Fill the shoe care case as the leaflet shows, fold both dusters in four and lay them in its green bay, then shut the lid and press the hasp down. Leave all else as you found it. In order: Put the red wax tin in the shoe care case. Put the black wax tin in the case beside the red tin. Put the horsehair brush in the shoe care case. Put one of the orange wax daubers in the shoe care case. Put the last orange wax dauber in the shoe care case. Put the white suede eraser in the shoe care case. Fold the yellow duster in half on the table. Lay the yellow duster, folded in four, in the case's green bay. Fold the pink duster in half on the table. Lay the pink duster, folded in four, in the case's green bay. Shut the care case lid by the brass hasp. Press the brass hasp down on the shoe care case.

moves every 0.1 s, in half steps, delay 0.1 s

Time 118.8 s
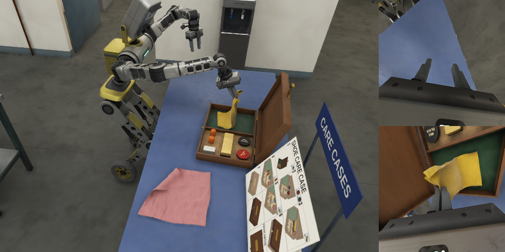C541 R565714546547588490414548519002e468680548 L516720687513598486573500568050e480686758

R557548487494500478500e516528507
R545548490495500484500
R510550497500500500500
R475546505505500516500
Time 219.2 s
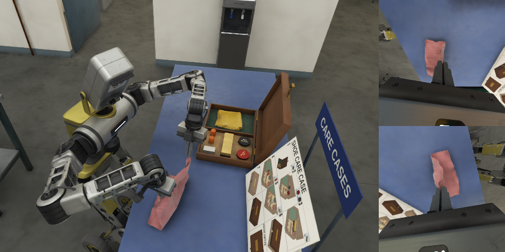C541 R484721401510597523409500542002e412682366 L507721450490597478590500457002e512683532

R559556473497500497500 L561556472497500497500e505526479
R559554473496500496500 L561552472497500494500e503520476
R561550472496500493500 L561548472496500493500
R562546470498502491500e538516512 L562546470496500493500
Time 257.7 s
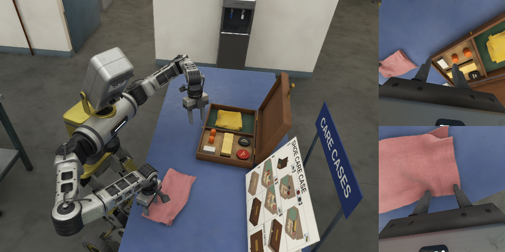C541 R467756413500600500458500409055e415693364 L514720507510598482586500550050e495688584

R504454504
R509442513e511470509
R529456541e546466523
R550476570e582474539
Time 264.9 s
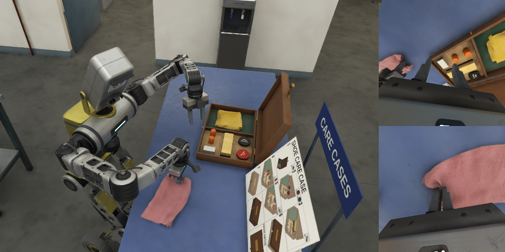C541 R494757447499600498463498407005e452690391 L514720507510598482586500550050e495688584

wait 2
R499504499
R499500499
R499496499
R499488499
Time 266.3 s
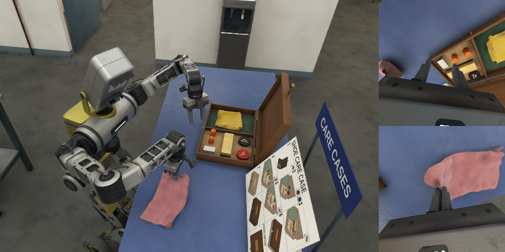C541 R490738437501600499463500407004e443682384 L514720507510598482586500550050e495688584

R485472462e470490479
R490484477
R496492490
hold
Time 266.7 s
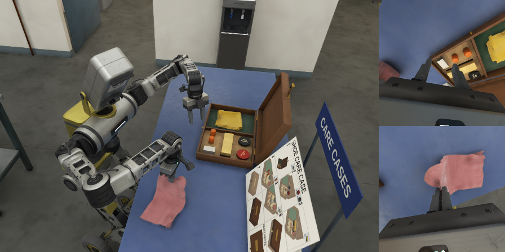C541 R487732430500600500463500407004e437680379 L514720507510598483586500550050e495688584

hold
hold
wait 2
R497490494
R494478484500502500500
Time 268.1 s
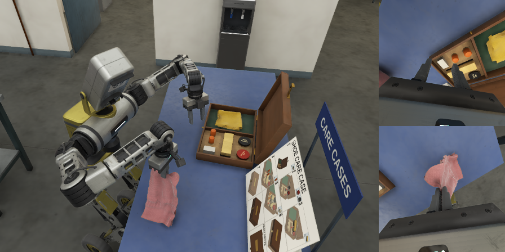C541 R481707417502600503447503415004e424672375 L514720507510598482586500550050e495688584

R494446487509532495500
R493452490507534493500
R496460496506534492500e476482500
R497466500506534492500e477482502
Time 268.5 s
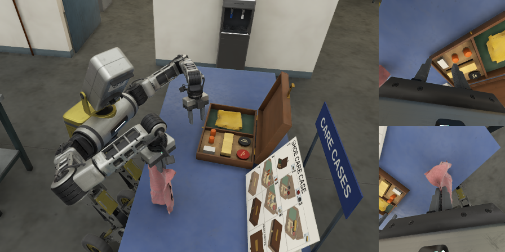C541 R480695413508599507428511432004e419669374 L514720507510598483586500550050e495688584

R498474504506536492500e482488501
R500482508506538492500e484490501
R501488513505538490500e486488502
R502492517505538490500e487488504
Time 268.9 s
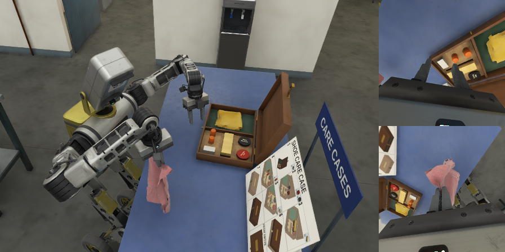C541 R479688414517598509413519454003e415665375 L514720507510598483586500550050e495688584

R501494518505538490500
R501494518503538492500
R501494518502538490500
R501494518499538490500
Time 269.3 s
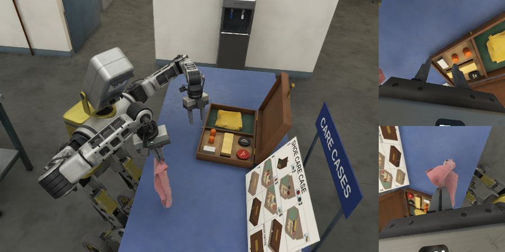C541 R479687418526596505405527482003e412663376 L514720507510598483586500550050e495688584

R502494517500538492500
R502494517500538492500e494474517
R502494517499538490500e492472521
R501494518499536490500
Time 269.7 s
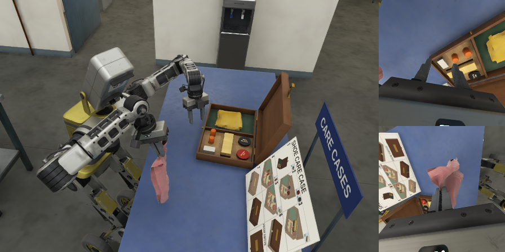C541 R480686422533594496406533510003e411658378 L514720507510598483586500550050e495688584

R499496514499528493500
R500496508499520496500
hold
hold
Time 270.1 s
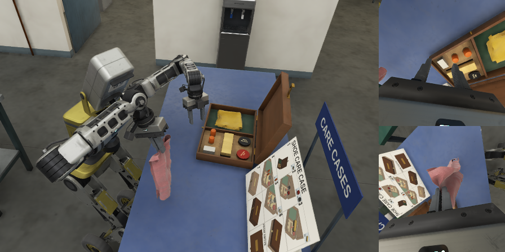C541 R480685425537592488413539529003e411654382 L514720507510598483586500550050e495688584

R500500500500502500500
hold
hold
hold
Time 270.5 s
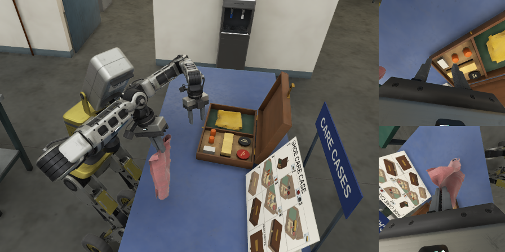C541 R480685425536592487413539531003e411654383 L514720507510598483586500550050e495688584

hold
hold
hold
hold
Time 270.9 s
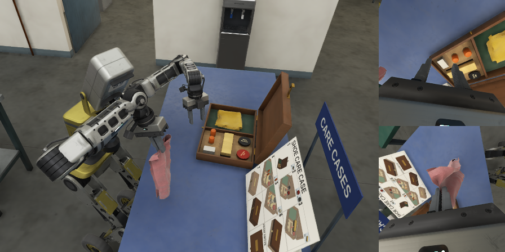C541 R480685425536592487413539531003e411653383 L514720507510598483586500550050e495688584

hold
hold
hold
hold
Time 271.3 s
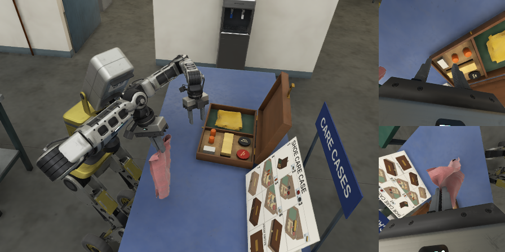C541 R480685425536592487413539531003e411653383 L514720507510598483586500550050e495688584

hold
hold
R501500499501500504500
R501500499505502512500
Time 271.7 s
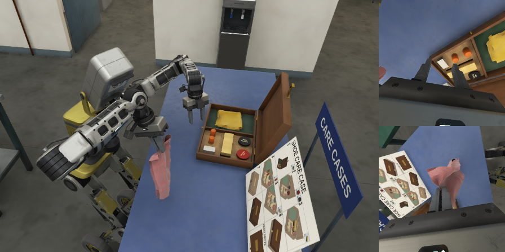C541 R480685425536592487413539531003e411654383 L514720507510598483586500550050e495688584

R500502500508506520500
R500502500510506526500
R500500500511506530500
R500500500511508530500
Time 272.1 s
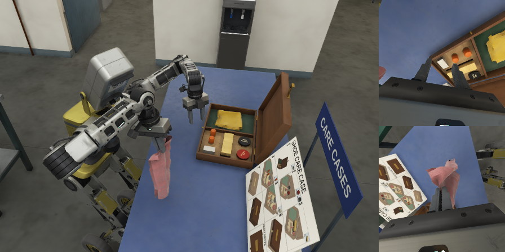C541 R480685425523597491410525535003e416654385 L514720507510598483586500550050e495688584

R500500500513508529500e529498517
R500500500511506527500
R500500500509504522500
R500500500506504516500
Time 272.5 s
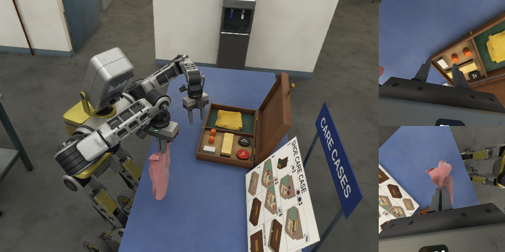C541 R480684425500600500409500541003e423654388 L514720507510598483586500550050e495688584

R500500500504502507500
hold
hold
hold
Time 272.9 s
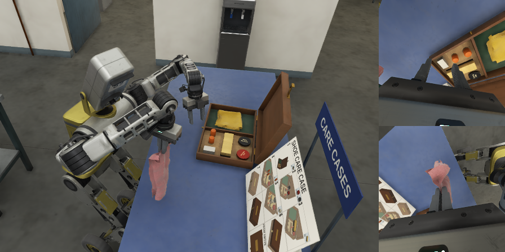C541 R480685425493600503410493542003e425654389 L514720507510598483586500550050e495688584

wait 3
B500500502
B500500508
B500500517
B500500526
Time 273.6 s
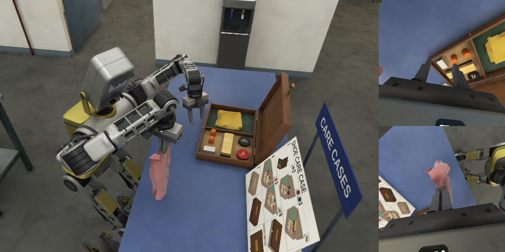C541 R481685426494600503409493541003e426654389 L514720509510598483585500552050e494688585

R501500502 L500500503500498500500 B500500534
B500500542
B500500550
B500500557
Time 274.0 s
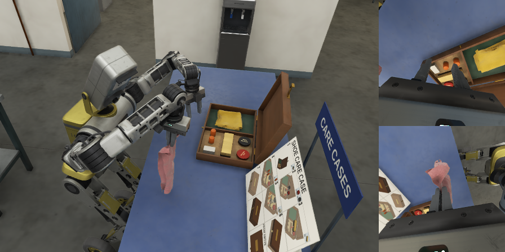C541 R488685435493600502405493530003e436654392 L511720521512598484578500562050e484688593

B500500563
R499500503 B500500568
B500500572
B500500575
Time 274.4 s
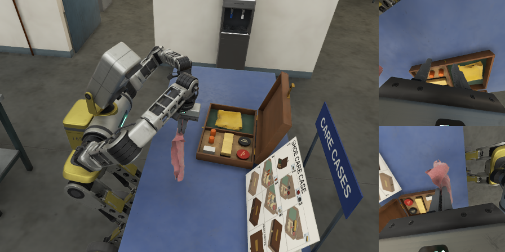C541 R497685453493600501401493511003e455654400 L503720541515598487565500576050e463688606

R500500500 B500500578
L498500501 B500500580
B500500580
B500500580
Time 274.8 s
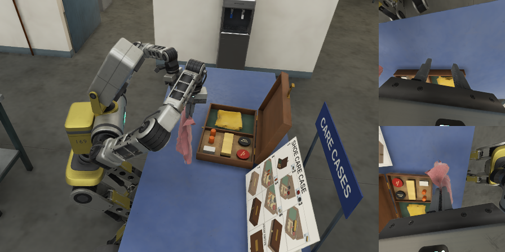C541 R504685476493600499401493486003e475654414 L487720563518598491544500590050e433688617

B500500579
B500500576
B500500572
B500500568
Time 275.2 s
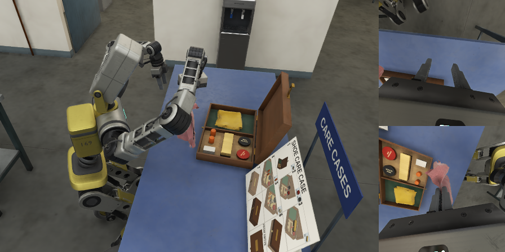C541 R504685500493600497407493463003e491654433 L467720581520598495522500598050e402688620

B500500563
L502500500 B500500558
B500500551
B500500543
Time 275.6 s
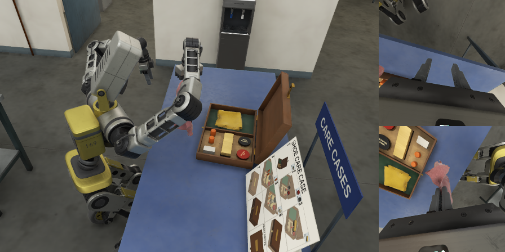C541 R500685519494600496416493446003e501654451 L449720591520598499503500600050e377688617

R501500498 B500500535
B500500527
B500500519
L501500498 B500500510
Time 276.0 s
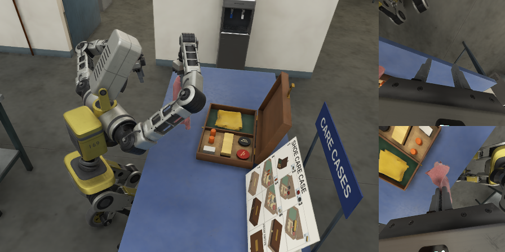C541 R497685528494600495422493438003e505654462 L439720595520598501493500600050e363688612

R501500498 L503500499
hold
hold
hold
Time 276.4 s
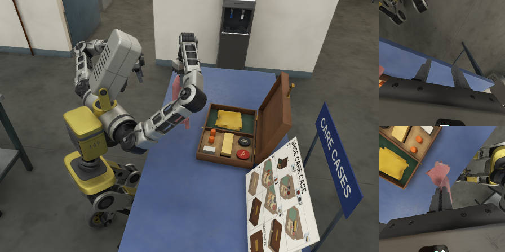C541 R497685529494600495422493437003e505655464 L438720595520598502492500600050e361688612

hold
hold
hold
hold
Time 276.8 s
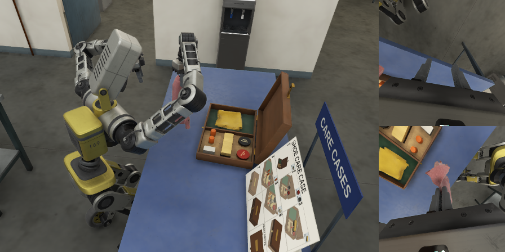C541 R497685529494600495422493437003e505655464 L438720595520598502492500600050e361688612

hold
R511500504501506496500
R523498511505512493500
R538498517508520490500
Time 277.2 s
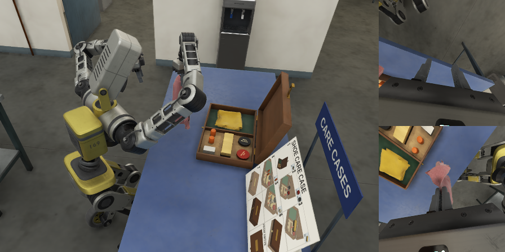C541 R498685529496600497420495440003e505654464 L438720595520598502492500600050e361688612

R551500523510526485500
R557500525509530482500
R556500527510530480500e491492507
R554500526508528480500e489490511
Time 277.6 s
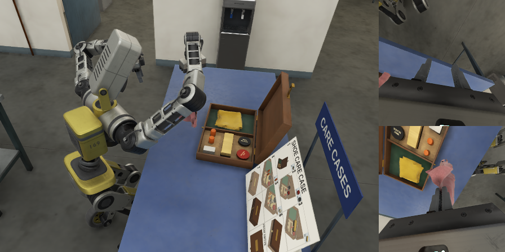C541 R510684534507600503410508457003e505654465 L438720595520598502492500600050e361688612

R555498524508528480500e490492515
R557500525506530479500
R556500527506530479500
R554500526504528480500
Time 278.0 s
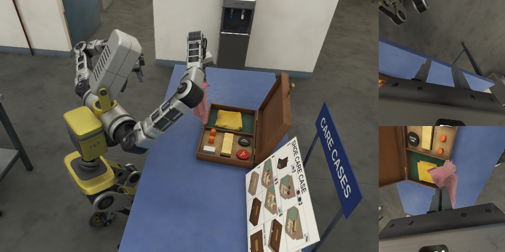C541 R522684540523597505405524479003e503653468 L438720595520598502492500600050e361688612

R555500524502528479500
R557500525502528479500
R556498527502530479500
R554498526500530478500e479504554
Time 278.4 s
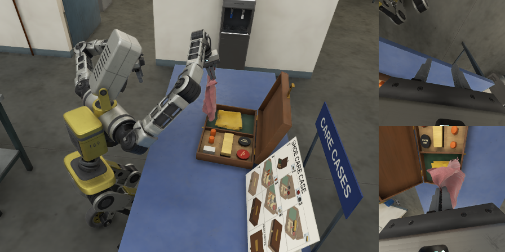C541 R534684545538592500408538500003e501654476 L438720595520598502492500600050e361688612

R553500523498528478500
R542500519498522482500
R529500514498514488500
R515498506499508493500
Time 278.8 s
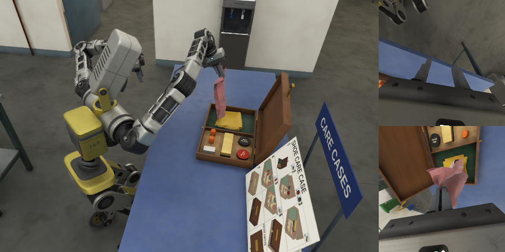C541 R545684550550586490415551517003e497656488 L438720595520598502492500600050e361688612

hold
R500500500
hold
hold
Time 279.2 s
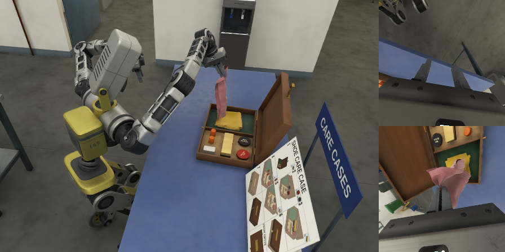C541 R546684551551585489417553518003e496657491 L438720595520598502492500600050e361688612

hold
hold
hold
hold
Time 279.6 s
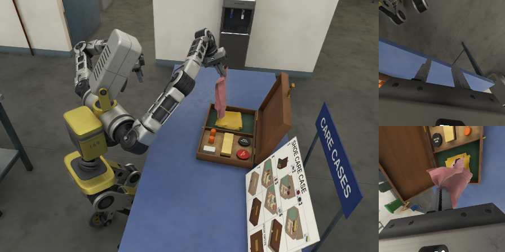C541 R546684551551585489417552518003e496657491 L438720595520598502492500600050e361688612

hold
hold
hold
hold
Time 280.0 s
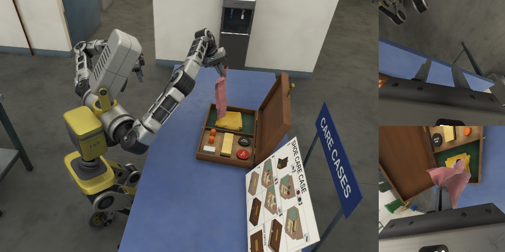C541 R546684551551585489417552518003e496657491 L438720595520598502492500600050e361688612

hold
hold
hold
hold
hold
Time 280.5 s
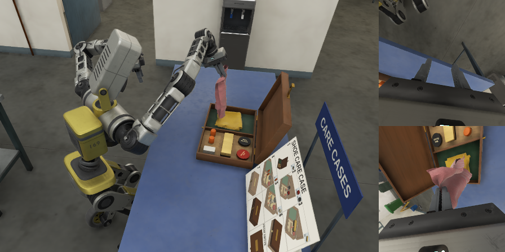C541 R546684551551585489417552518003e496657491 L438720595520598502492500600050e361688612

hold
R500514500501500507500
R500530500505500515500
R504546500506502522500
